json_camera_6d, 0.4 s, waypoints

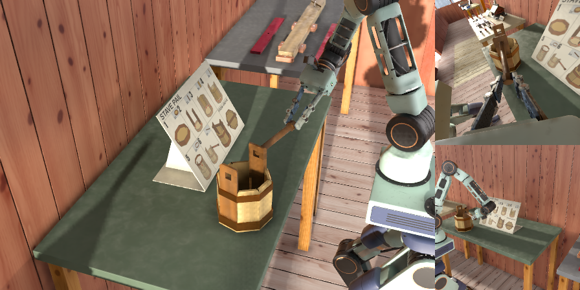R 234 -76 1582, -51 83 -21, -78 -34 53, 27. Base. Camera 1856, -3 -82 -57
{"arm": {"position": [0.234, -0.076, 1.582], "rotation": [-0.368, -0.436, -0.822, -0.776, -0.344, 0.529], "gripper": 0.027}, "base": [0.000, 0.000, 0.000]}

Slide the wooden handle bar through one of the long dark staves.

{"arm": {"position": [0.234, -0.071, 1.587], "rotation": [-0.214, -0.646, -0.732, -0.775, -0.344, 0.530], "gripper": 0.042}, "base": [0.000, 0.000, 0.000]}
